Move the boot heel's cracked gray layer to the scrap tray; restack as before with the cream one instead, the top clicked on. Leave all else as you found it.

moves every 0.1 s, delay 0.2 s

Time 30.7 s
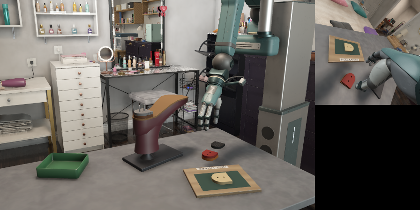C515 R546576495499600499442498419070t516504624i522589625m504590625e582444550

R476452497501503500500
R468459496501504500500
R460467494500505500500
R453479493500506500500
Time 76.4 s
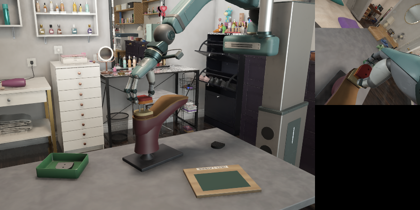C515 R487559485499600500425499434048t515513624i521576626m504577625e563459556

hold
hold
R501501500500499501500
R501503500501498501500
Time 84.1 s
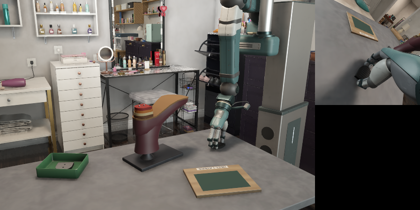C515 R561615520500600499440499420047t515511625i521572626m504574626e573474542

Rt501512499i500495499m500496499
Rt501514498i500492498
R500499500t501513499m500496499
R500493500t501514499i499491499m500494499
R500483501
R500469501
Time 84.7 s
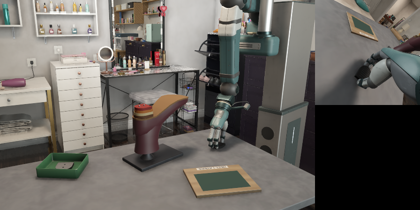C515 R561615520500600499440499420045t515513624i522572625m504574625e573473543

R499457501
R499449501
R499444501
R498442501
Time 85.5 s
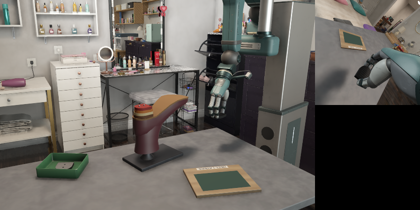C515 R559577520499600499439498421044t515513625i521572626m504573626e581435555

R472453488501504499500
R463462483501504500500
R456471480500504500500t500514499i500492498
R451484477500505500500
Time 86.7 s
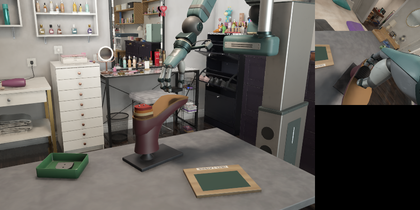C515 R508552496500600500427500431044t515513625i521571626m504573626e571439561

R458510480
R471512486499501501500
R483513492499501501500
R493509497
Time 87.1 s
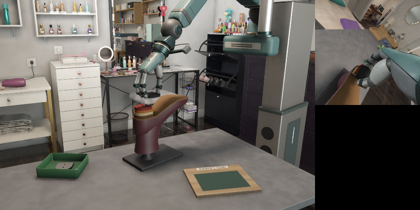C515 R490556487500600500425500434044t515513625i521571626m504573626e564455557

hold
hold
hold
R500500499500499501500
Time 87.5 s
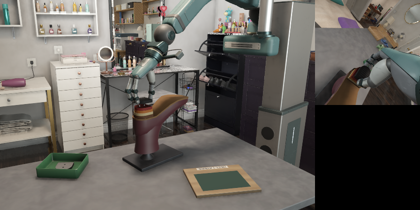C515 R487559485499600500425499434044t515513625i521571626m504573626e563459557

R499501498501498501500
R499503499
R500505500
R500506500
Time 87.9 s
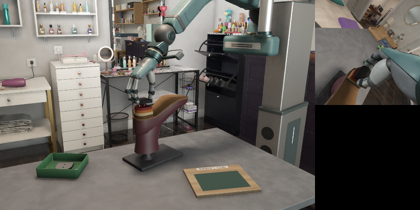C515 R487559485498600500426499433044t515513625i521571626m504573626e563460556

R500506500
hold
hold
hold
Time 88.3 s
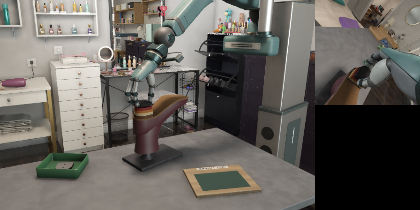C515 R487562485498600500426499433044t515513625i521571626m504573626e562462556

R501500500t500517497i499490497m501494498
Rt500527494i499484495m501491497
Rt501532492i499481494m501489496
Rt502533492i499480494m501488496
R500502500
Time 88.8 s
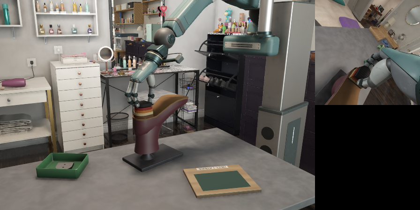C515 R487562485498600500426499433043t514513624i521571625m504573625e562462556

R500504500
R500506501
R500508501
R500510501
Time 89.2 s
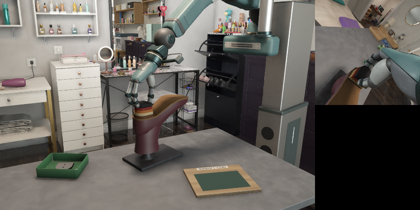C515 R487562485498600500426499433043t514514624i521571625m504573625e562462556

R501512501
R501514501
R501516501
hold
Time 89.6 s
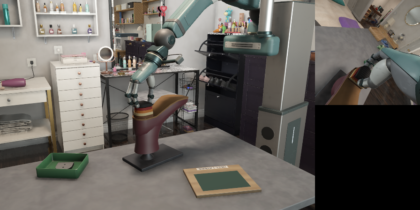C515 R487562485498600500426498433043t514513624i521570625m504572625e562463556

hold
hold
R501510501t503530494i499483496m500490498
R501506501t503528495i499485496m500491498
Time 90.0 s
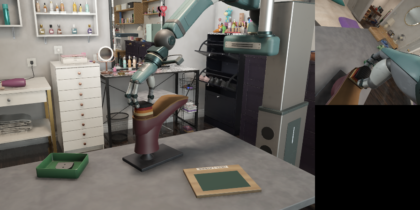C515 R486563485497600500426498433043t514513624i521570625m504572624e562463556

R501502501t503526496i499486497m500492499
R501499501t503524496
R501498501t502523496i500487497
R501498501t502522497
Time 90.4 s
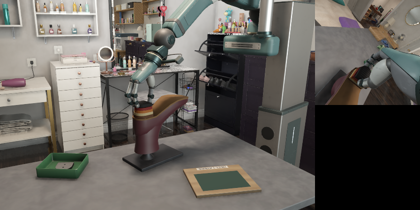C515 R487562485498600500426499433044t514513624i521571625m504573626e562462556

Rt501521497
R500498500
hold
Rt501520497i499487497
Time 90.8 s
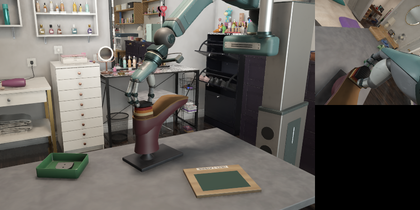C515 R487561485498600500426499433044t515513624i522571625m504573626e562461556

Rm500492497
R500498500t501519497i499488497
R500495500
R501493500t500518498i499489498m501493498
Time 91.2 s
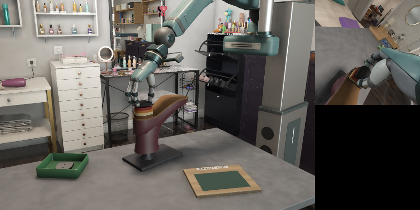C515 R487561485498600500426499433044t515513624i522571625m504572626e562461556

R501494501
hold
hold
R500500500
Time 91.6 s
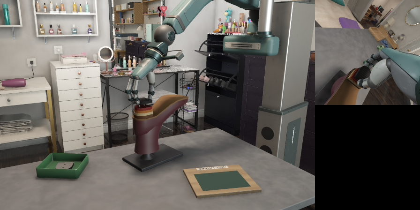C515 R487559485498600500426499433044t514512624i521570626m504572625e563460556

hold
hold
R500502500
R500505499
R500507499
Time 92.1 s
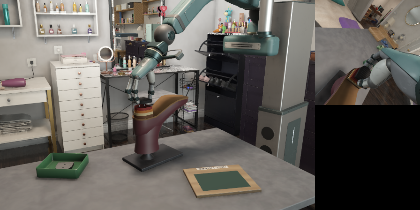C515 R487559485498600500426499433044t514512624i521570626m504572625e563460556

R500507500
hold
hold
hold
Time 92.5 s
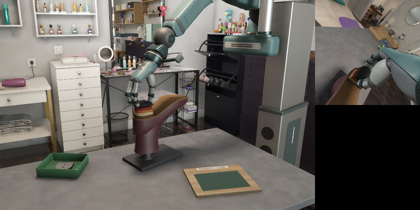C515 R487562485498600500426499433044t514512624i521570626m504572625e562462556

Rt502527495i499485495m500491497
Rt503535492i499480493m500488496
Ri499479493
R500500500t503535492m501488496
R500502500
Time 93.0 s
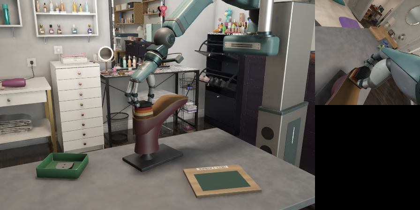C515 R487562485498600500426499433043t514513624i521570625m504572625e562462556

R500504500
R500505500
R501507500
R501509500
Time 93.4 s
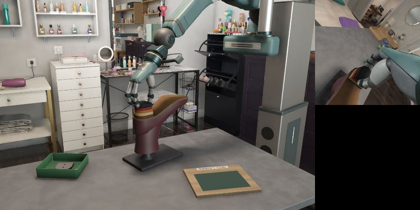C515 R486562484498600500426499433043t514512624i521569625m504572625e562463556

R500511500
R500512501
R501514501
R501516501
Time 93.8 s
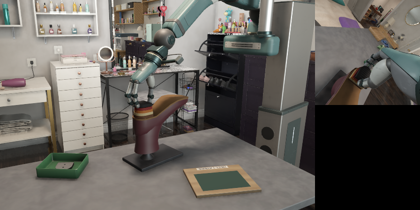C515 R486562484498600500426498433043t514512624i521569625m504571625e562463556

R501518501
R501519501
R500520501
hold
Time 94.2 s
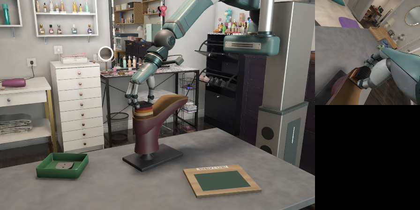C515 R486563484498600500426498433043t513512624i521569625m504571624e562464555

hold
R500515501t504534492i499483495m500490498
R500509502t504531494i499485496m500492499
R500504501t503529495i499486497
R500500501t503524497i499488498m500493499
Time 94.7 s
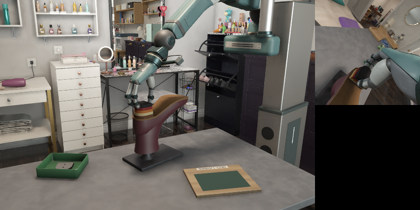C515 R486563484498600500426498433043t514511624i521568624m504571624e562464556

R500498501t502522498i499489498m500494499
R500497501t502521497
Ri499488497m501493498
R500498500
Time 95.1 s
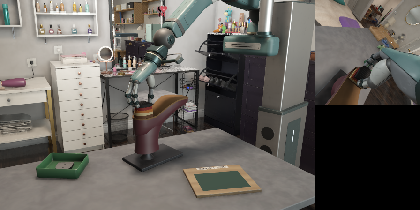C515 R487562485498600500426499433044t514512625i521570626m504572626e562462556

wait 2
Rt501511499i500494499m500496499
Rt500501500i500500501m499500500
Rt500498500i500502500m500502500
Rt500496500i500504500m500504500
Rt501492500i500515499m501513500
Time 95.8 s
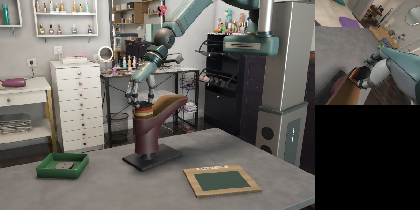C515 R486562484498600500426499433046t514510625i522571626m504573626e562462556

hold
Rt501499499i499509499m500508499
Rt501504500
R501496501
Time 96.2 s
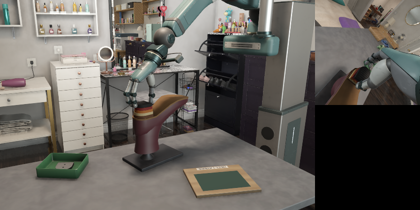C515 R486561484498600500426499433066t515503624i522585625m505585626e562462556

R501489501t500503500
R501479501500501500500
R503471503499501499500t500501500
R510467510
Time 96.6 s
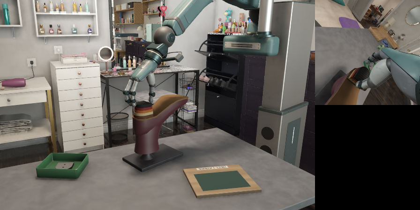C515 R487557485498600500426499433062t515508624i521585625m504585625e563459556

R520468518
R528471525500501500500
R533474529
R534477530
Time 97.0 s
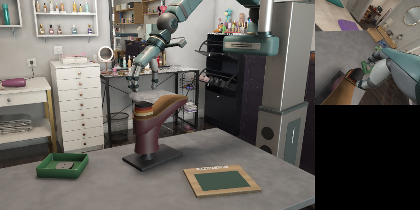C515 R492546490499600499425498434061t515509624i521585625m504585625e568442561

R532479528
R525483523
R518488516
R510494509501500499500
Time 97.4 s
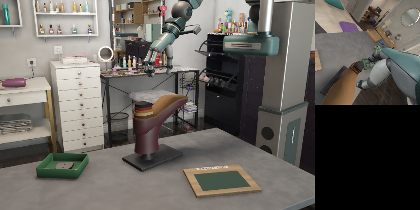C515 R505536501498600499425498434061t515509624i521585625m504585625e577426569

R504498503
hold
hold
R501500500
